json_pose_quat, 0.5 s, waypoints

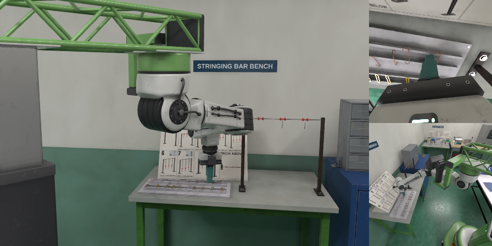R 870 313 852, 0 0 -100, 84 -55 0, 0. Base. Camera -325 -743 1337, 69 71 -14, 71 -70 0
{"arm": {"position": [0.870, 0.313, 0.852], "rotation": [0.002, 0.880, 0.475, -0.001], "gripper": 0.000}, "base": [0.000, 0.000, 0.000]}

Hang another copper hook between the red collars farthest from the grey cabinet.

{"arm": {"position": [0.856, 0.301, 0.855], "rotation": [0.003, 0.880, 0.475, 0.003]}}
